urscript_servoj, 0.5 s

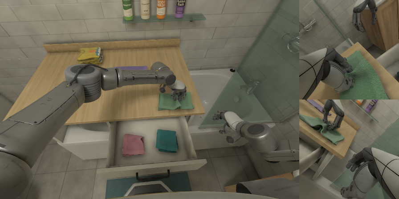R joints 24 89 -88 124 -33 -44 122, 424 -397 877, 17 0 -98, 98 1 17, 54, tips 13 16 134, 25 86 136, 6 86 136, -11 87 131. L joints 74 8 -85 68 93 -39 -26, 606 -209 888, -1 0 -100, 2 100 0, 6, tips 17 -42 132, 25 -64 135, 7 -65 135, -12 -61 132. Torso joints 818. Base. Head -5 52. Camera 130 -10 1516, 61 -5 -79, -8 -100 0
servoj([0.4197, 1.5505, -1.5428, 2.1583, -0.5799, -0.7680, 2.1343]) # right
rq_move(123) # right
set_thumb([0.013, 0.016, 0.134]) # right
set_index([0.025, 0.086, 0.136]) # right
set_middle([0.006, 0.086, 0.136]) # right
set_ring([-0.011, 0.087, 0.131]) # right
servoj([1.2952, 0.1463, -1.4774, 1.1801, 1.6201, -0.6881, -0.4452]) # left
rq_move(241) # left
set_thumb([0.017, -0.042, 0.132]) # left
set_index([0.025, -0.064, 0.135]) # left
set_middle([0.007, -0.065, 0.135]) # left
set_ring([-0.012, -0.061, 0.132]) # left
set_torso([0.818])
set_base([0.000, 0.000, 0.0000])
set_head([-0.0849, 0.9076])

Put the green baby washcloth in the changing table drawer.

servoj([0.4203, 1.5531, -1.5427, 2.1612, -0.5789, -0.7682, 2.1336]) # right
rq_move(122) # right
set_middle([0.006, 0.085, 0.136]) # right
set_ring([-0.011, 0.086, 0.131]) # right
servoj([1.3795, 0.2157, -1.4832, 1.3080, 1.6209, -0.6968, -0.3267]) # left
rq_move(255) # left
set_thumb([0.017, -0.050, 0.130]) # left
set_index([0.024, -0.058, 0.133]) # left
set_middle([0.007, -0.062, 0.134]) # left
set_torso([0.817])
set_base([0.000, 0.000, 0.0001])
